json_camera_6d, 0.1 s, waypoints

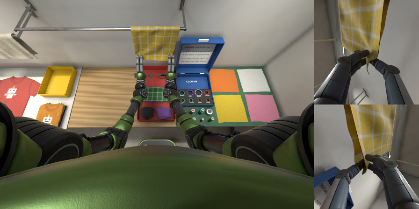R 89 -303 793, 1 -91 -41, -1 41 -91, 0, tips 0 -5 146, 12 5 147, -12 4 147. L -110 -302 794, 0 -91 -41, 0 -41 91, 0, tips 0 7 146, 12 -2 147, -12 -3 147. Base. Head 0 69. Camera 1015, 0 -36 -93
{"right": {"position": [0.089, -0.303, 0.793], "rotation": [-1.000, -0.009, 0.002, -0.005, 0.405, -0.914], "gripper": 0.000, "thumb": [0.000, -0.005, 0.146], "index": [0.012, 0.005, 0.147], "middle": [-0.012, 0.004, 0.147]}, "left": {"position": [-0.110, -0.302, 0.794], "rotation": [1.000, 0.004, 0.000, 0.001, -0.410, 0.912], "gripper": 0.000, "thumb": [0.000, 0.007, 0.146], "index": [0.012, -0.002, 0.147], "middle": [-0.012, -0.003, 0.147]}, "base": [0.000, 0.000, 0.000], "head": [0.001, 1.199]}

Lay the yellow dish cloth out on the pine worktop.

{"right": {"position": [0.089, -0.297, 0.780], "rotation": [-1.000, -0.006, 0.001, -0.003, 0.397, -0.918], "gripper": 0.000, "thumb": [0.000, 0.016, 0.134], "index": [0.012, -0.013, 0.138], "middle": [-0.012, -0.013, 0.138]}, "left": {"position": [-0.110, -0.296, 0.781], "rotation": [1.000, 0.004, 0.000, 0.001, -0.402, 0.916], "gripper": 0.000, "thumb": [0.000, -0.013, 0.134], "index": [0.012, 0.015, 0.138], "middle": [-0.012, 0.013, 0.138]}, "base": [0.000, 0.000, 0.000], "head": [0.002, 1.197]}
